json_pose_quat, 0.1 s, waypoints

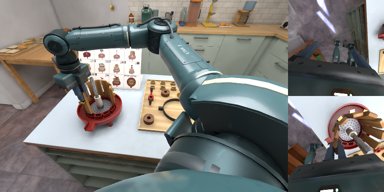R 513 -189 186, 0 0 -100, 32 -95 0, 11. L 413 225 341, 0 0 -100, 0 -100 0, 110. Base. Head -50 41. Camera 84 -64 511, 49 -58 -66, -76 -65 0
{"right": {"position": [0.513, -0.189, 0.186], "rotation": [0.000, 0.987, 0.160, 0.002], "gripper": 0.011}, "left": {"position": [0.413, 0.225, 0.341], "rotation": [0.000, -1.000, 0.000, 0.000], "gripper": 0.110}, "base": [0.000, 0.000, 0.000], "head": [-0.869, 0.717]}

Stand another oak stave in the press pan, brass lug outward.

{"right": {"position": [0.512, -0.189, 0.179], "gripper": 0.006}, "head": [-0.867, 0.717]}
